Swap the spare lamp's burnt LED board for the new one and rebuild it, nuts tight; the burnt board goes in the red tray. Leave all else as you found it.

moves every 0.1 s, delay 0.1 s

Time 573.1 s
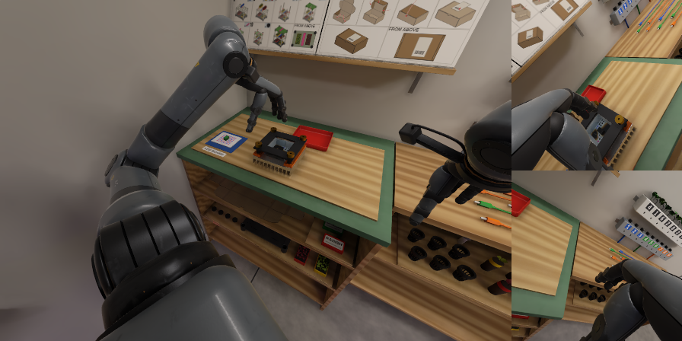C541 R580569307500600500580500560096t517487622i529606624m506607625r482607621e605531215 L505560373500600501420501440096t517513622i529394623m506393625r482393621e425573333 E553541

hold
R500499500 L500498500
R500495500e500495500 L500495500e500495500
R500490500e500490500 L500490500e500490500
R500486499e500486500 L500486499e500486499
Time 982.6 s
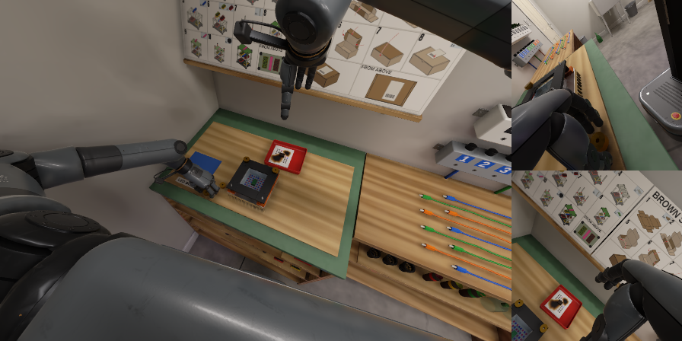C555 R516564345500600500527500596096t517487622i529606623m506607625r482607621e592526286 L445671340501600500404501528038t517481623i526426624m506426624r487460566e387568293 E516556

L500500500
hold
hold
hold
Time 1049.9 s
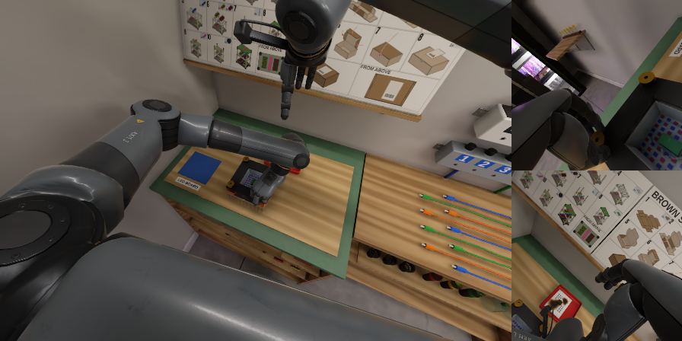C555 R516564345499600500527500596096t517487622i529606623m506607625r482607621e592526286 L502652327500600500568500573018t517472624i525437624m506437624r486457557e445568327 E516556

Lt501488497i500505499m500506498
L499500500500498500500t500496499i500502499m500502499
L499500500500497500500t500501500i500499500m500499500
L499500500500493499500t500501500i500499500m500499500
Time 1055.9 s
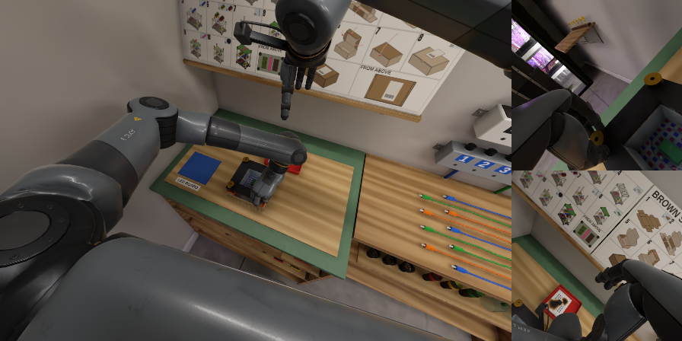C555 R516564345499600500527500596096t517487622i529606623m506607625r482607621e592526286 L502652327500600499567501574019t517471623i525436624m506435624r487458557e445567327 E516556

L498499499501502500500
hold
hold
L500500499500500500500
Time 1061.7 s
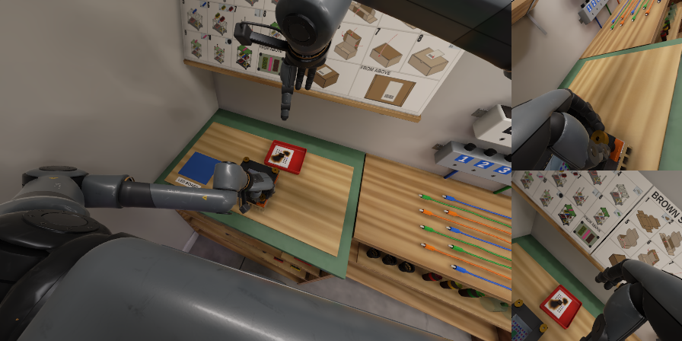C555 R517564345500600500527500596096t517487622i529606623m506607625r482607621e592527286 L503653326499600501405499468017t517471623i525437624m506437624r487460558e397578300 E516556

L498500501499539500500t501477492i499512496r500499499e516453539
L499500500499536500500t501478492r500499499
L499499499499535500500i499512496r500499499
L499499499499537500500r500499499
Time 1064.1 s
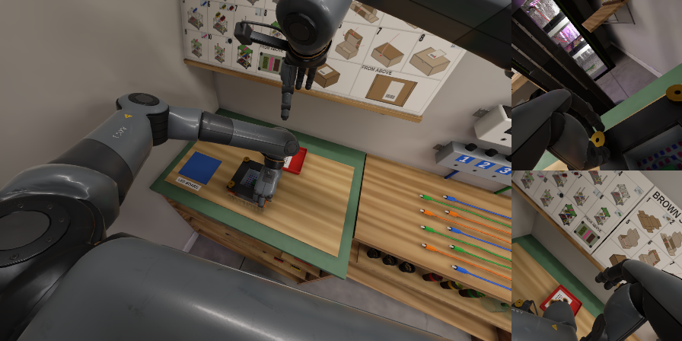C555 R517564345500600500527500596096t517487622i529606623m506607625r482607621e592526286 L503652327501600499532500595022t516474623i525435625m506434624r486458556e440565327 E516556

L499486499501500501500t500505500i501494500m500494500r500501502
L499482498501498501500t500510500i501488500m500489500r500501505
R499500500 L498480497500494500500t501514500i501485500m500485500r500501505
L497479494500489500500t501516500i502483500m500483500r500501506
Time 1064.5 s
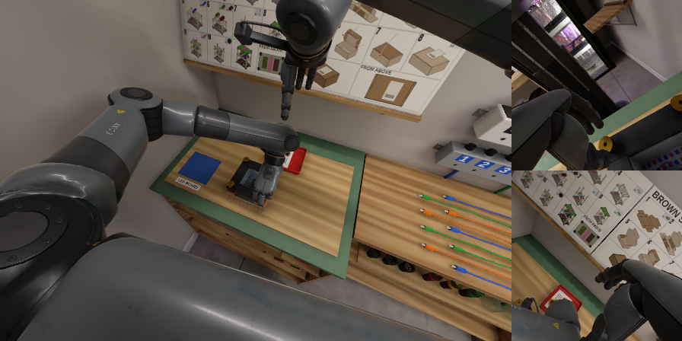C555 R517564345499600500527500596096t517487622i529606623m506607625r482607621e592527286 L502644326500600500528500596043t516483624i526424625m506423624r487459560e436561328 E516556

L497477491500485501500t501514500i501486500m500487500r500501505
L497474489500480500500t500509500r500501504e476484497
L496473487500477500500t500504500r500500503e472481495
L496474487500477500500
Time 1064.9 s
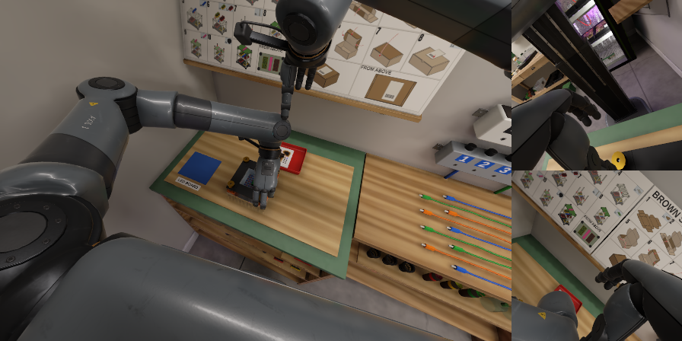C555 R517564345499600500527500596096t517487622i529606623m506607625r482607621e592527286 L501633321500600501500499600070t517496624i527410625m506410624r487460566e426555326 E516556

L496477488500479500500
L497482490499483500500
L498488493499488500500
L500494497
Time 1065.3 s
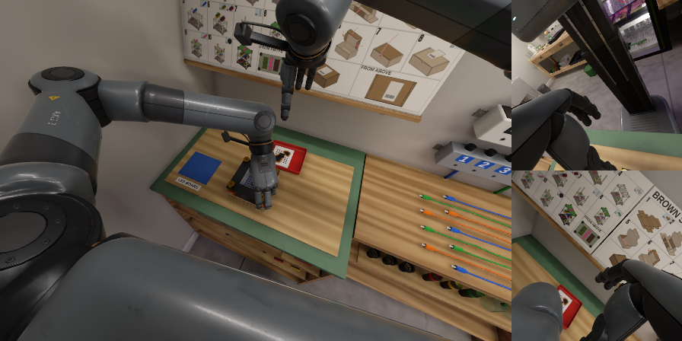C555 R517564345499600500527500596096t517487622i529606623m506607625r482607621e593527286 L500625318500600501475499597070t517497624i528410625m506410624r487460567e418551324 E516556

L500499499500499500500
hold
L500500500
hold
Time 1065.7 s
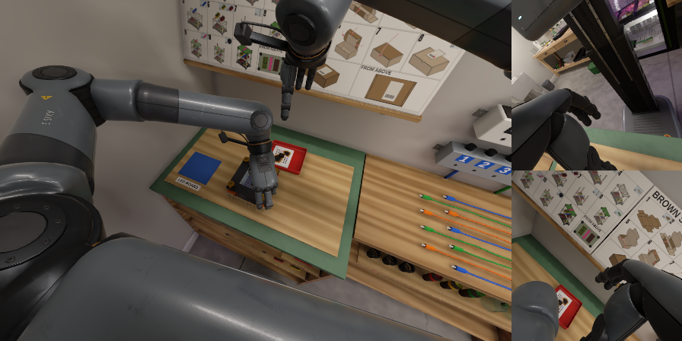C555 R517564345499600500527500596096t517487622i529606623m506607625r482607621e592527286 L500625317500600501472499596070t517497624i528410625m506410624r487460567e416550323 E516556

hold
hold
hold
hold
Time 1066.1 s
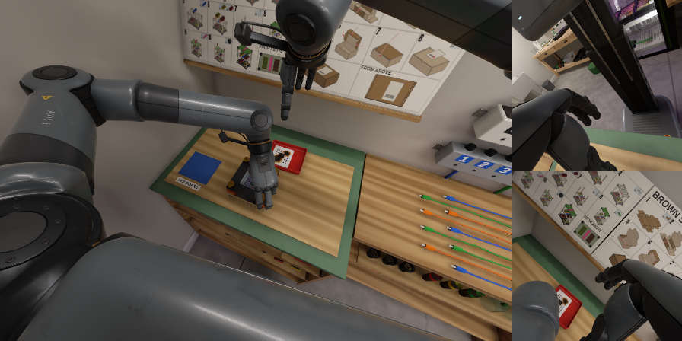C555 R517564345500600500527500596096t517487622i529606623m506607625r482607621e592527286 L500625317500600501473499596070t517497624i528410625m506410624r487460567e416550323 E516556

hold
hold
hold
hold
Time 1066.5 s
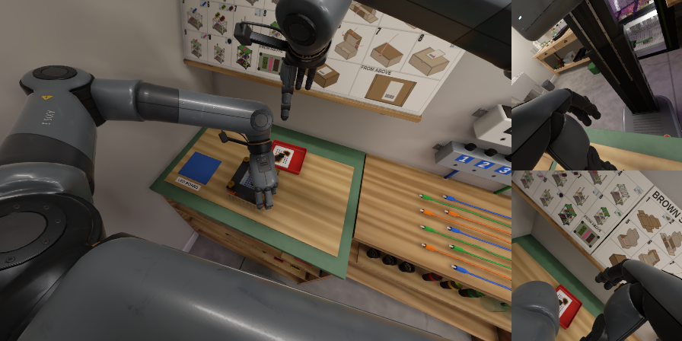C555 R517564345500600500527500596096t517487622i529606623m506607625r482607621e592527286 L500625317500600501473499596070t517497624i528410625m506410624r487460567e416550323 E516556

done
